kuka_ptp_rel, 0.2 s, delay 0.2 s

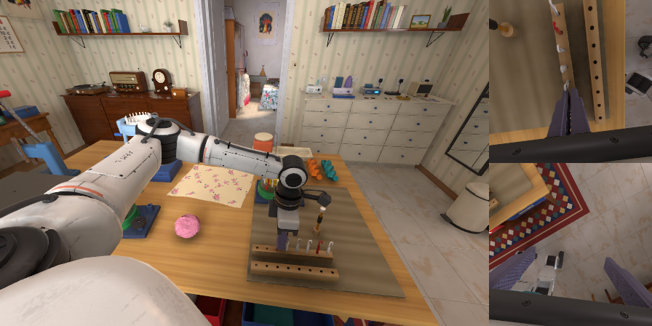R joints 129 46 -101 93 -62 107 -132, 432 -250 384, 0 0 -100, 0 -100 0, 128. L joints 88 50 -102 100 86 -77 0, 466 252 66, 0 0 -100, -77 -64 0, 3. Torso joints 381. Base. Head 46 32. Camera 133 64 573, 59 61 -52, 72 -70 0

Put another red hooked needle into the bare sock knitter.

L: PTP_REL {A1 2.30, A2 1.03, A3 1.61, A4 1.24, A5 1.89, A6 -3.08, A7 -0.18}
L: GRIP(0.0)
